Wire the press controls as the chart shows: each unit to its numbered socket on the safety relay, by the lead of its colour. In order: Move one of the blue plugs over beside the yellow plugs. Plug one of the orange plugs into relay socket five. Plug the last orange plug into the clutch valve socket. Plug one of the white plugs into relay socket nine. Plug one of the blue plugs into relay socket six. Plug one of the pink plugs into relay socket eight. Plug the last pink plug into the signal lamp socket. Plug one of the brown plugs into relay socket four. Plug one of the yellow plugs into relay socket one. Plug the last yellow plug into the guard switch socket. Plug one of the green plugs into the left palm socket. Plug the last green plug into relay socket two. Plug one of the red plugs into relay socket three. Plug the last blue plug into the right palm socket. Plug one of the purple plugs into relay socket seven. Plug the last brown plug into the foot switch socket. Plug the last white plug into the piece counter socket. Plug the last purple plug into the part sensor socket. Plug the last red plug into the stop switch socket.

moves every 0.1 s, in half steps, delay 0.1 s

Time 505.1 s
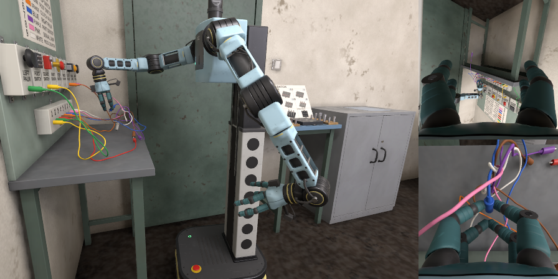C513 R375533561520598507534500406008t519490629i519514630m481505628r481495628e427476601 L537591438424539552448513415112t519566631i519434631m481434631r481566631e539506421

R501488502495504518500e512490538
R500478503489506537500
R501468504484506550500
R502466503481506553500
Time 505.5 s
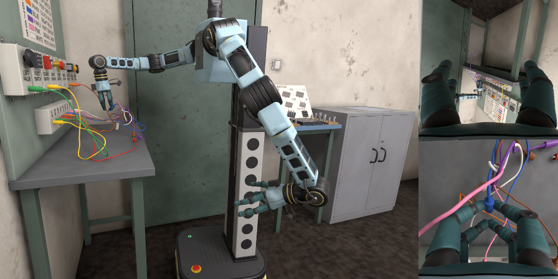C513 R374532561510599505532501405008t519490629i519514630m481505628r481495628e428475607 L537591438424539552448513415112t519566631i519434631m481434631r481566631e539506421

R501466504481508553500
R498466504483508552500
R496464505484508553500
R496464505486508554500
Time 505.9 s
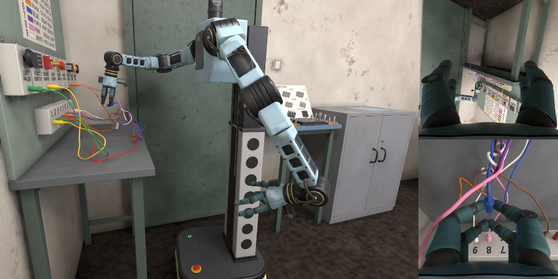C513 R373525561473596494527501404008t519490629i519514630m481505628r481495628e439474624 L537591438424539552448513415112t519566631i519434631m481434631r481566631e539506421

R497466507488512552500
R497468507493516552500
R496470508495518552500
R493470507495520552500
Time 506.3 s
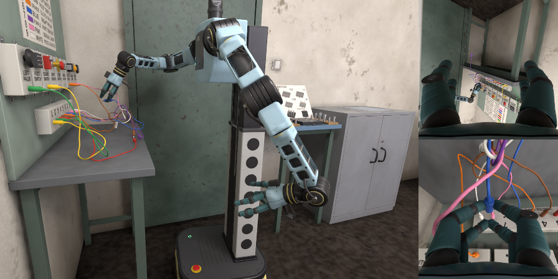C513 R371520562446584491520502402008t519490629i519514630m481505628r481495628e444473630 L537591438424539552448513415112t519566631i519434631m481434631r481566631e539506421

R491470509495520552500
R490468510494520553500
R490466510495520555500
R490466510496520554500
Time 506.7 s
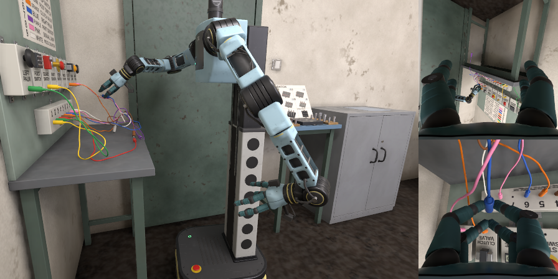C513 R369514564422562497506504400008t519490629i519514630m481505628r481495628e448475633 L537591438424539552448513415112t519566631i519434631m481434631r481566631e539506421

R490468510496520554500
R489470508497518551500
R492478506497512537500
hold
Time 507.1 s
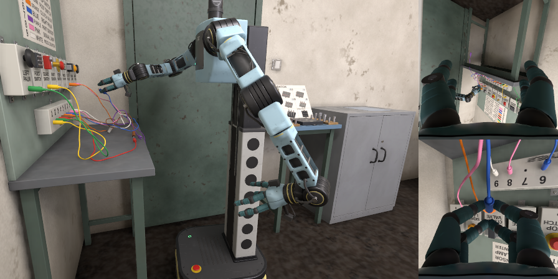C513 R366508566406534507493501400008t519490629i519514630m481505628r481495628e448479632 L537591438424539552448513415112t519566631i519434631m481434631r481566631e539506421

hold
hold
hold
hold
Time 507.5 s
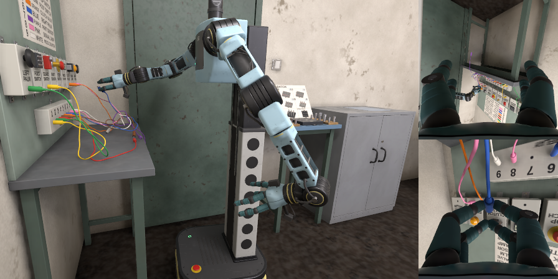C513 R366506566404526509491500400008t519490629i519514630m481505628r481495628e448481631 L537591438424539552448513415112t519566631i519434631m481434631r481566631e539506421

hold
hold
hold
hold
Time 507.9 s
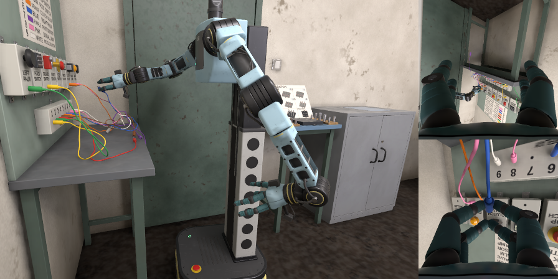C513 R366506566404526509491500400008t519490629i519514630m481505628r481495628e448481631 L537591438424539552448513415112t519566631i519434631m481434631r481566631e539506421

hold
hold
hold
hold
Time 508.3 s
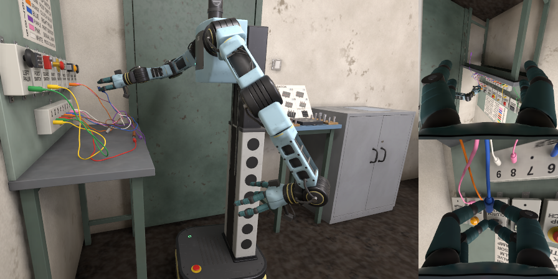C513 R366506566404526509491500400008t519490629i519514630m481505628r481495628e448481631 L537591438424539552448513415112t519566631i519434631m481434631r481566631e539506421

hold
hold
hold
hold
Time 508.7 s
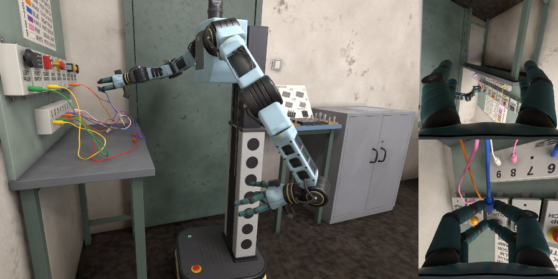C513 R366506566404526509491500400008t519490629i519514630m481505628r481495628e448481631 L537591438424539552448513415112t519566631i519434631m481434631r481566631e539506421

R497488527499512496500
R491478553498522494500e499480506
R486472571498530490500
R485470572498532490500
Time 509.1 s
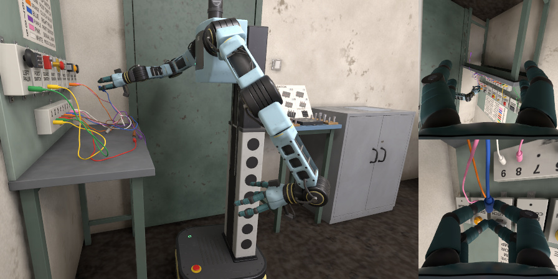C513 R365505570405528514485500401008t519490629i519514630m481505628r481495628e448479632 L537591438424539552448513415112t519566631i519434631m481434631r481566631e539506421

R484470575498532490500
R483470573498530490500
R483474576496526488500
R481478577496520488500
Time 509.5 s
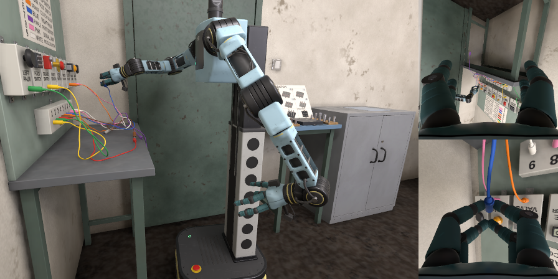C513 R362500584411534531467500406008t519490629i519514630m481505628r481495628e448476633 L537591438424539552448513415112t519566631i519434631m481434631r481566631e539506422

R479484578495510486500
R478488579494500487500
R477492582494494487500
R479494581492492486500
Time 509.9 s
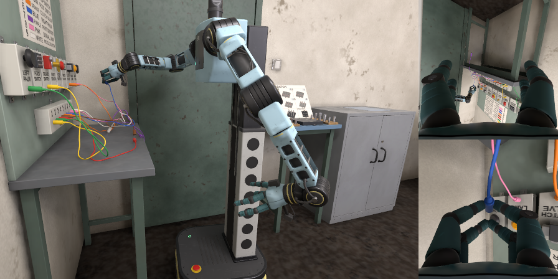C513 R358497597417542537460500409008t519490629i519514630m481505628r481495628e452472637 L537591438424539552448513415112t519566631i519434631m481434631r481566631e539506422

R478494579494492485500
R477494575495492486500
R485494552496494491500
R494496526
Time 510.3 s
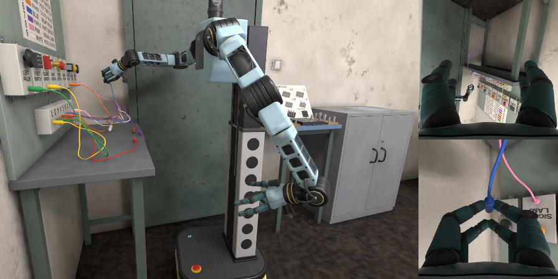C513 R354496611420551531464500407008t519490629i519514630m481505628r481495628e458467641 L537591438424539552448512415112t519566631i519434631m481434631r481566631e539506422

hold
hold
hold
hold
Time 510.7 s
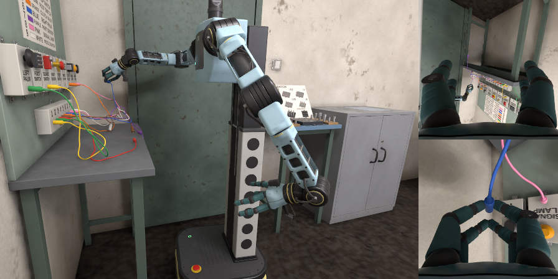C513 R353496614420553529465500406008t519490629i519514630m481505628r481495628e459466642 L537591438424539552448513415112t519566631i519434631m481434631r481566631e539506422

hold
hold
hold
hold
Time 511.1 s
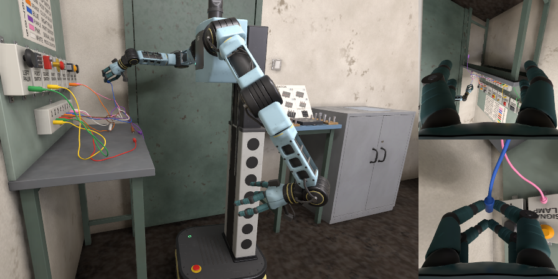C513 R353496614420553529465500406008t519490629i519514630m481505628r481495628e459466642 L537591438424539552448512415112t519566631i519434631m481434631r481566631e539506422

hold
hold
hold
hold
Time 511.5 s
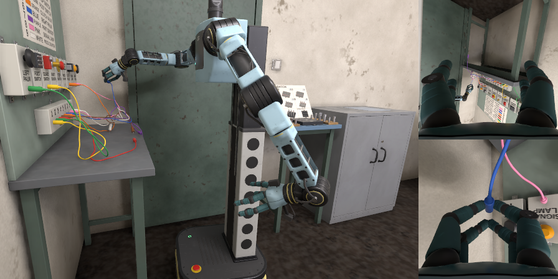C513 R353496614420553529465500406008t519490629i519514630m481505628r481495628e459466642 L537591438424539552448512415112t519566631i519434631m481434631r481566631e539506422

hold
hold
hold
hold
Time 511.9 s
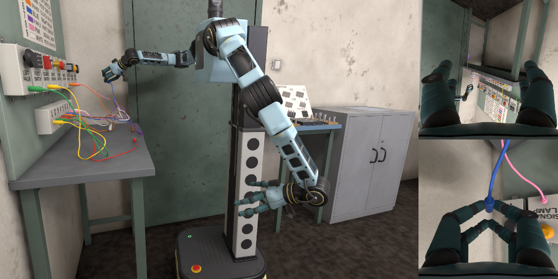C513 R353496614420553529465500406008t519490629i519514630m481505628r481495628e459466642 L537591438424539552448513415112t519566631i519434631m481434631r481566631e539506422

hold
hold
hold
hold
